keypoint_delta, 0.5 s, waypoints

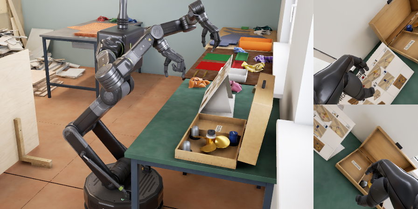R 97 474 1632, 0 100 0, 99 0 -11, 41, tips 15 8 124, 15 85 126, 6 43 74, -10 40 66, -21 39 60. L 303 394 1958, 0 100 0, -83 0 56, 46, tips 15 -16 125, 24 -78 125, 6 -77 125, -10 -40 66, -21 -39 59. Base. Camera 1556, 1 36 93, 100 -2 0

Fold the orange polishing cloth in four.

R501499501495501499504501498t499499500i500500500m500500500r500500500l500500500 L500499502496501502503501497t500500500m500499500r500500500l500500500 B466653512
